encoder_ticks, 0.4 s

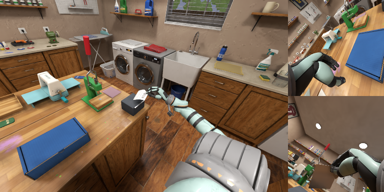R joints -15 46 24 96 -27 48 66, 416 -475 169, 85 43 -30, 32 4 95, 0, tips 13 35 104, 18 43 105, 4 43 105. L joints 64 51 -42 103 86 -92 61, 547 145 178, 0 0 -100, -92 39 0, 32, tips 13 -17 105, 18 -62 105, 3 -62 106. Torso joints 292. Base. Head -47 35. Camera 94 -66 553, 51 -60 -61, -73 -68 6
1873,2569,2321,3144,1743,2592,2796,0,13,35,104,18,43,105,4,43,105,2774,2631,1567,3219,3026,1000,2747,32,13,-17,105,18,-62,105,3,-62,106,292,0,0,2048,1515,2445

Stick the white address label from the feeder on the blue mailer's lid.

1870,2572,2331,3150,1749,2594,2799,0,13,39,103,18,40,103,4,43,104,2774,2631,1567,3218,3025,1001,2747,32,13,-17,105,18,-62,105,3,-62,105,292,0,0,2048,1516,2445
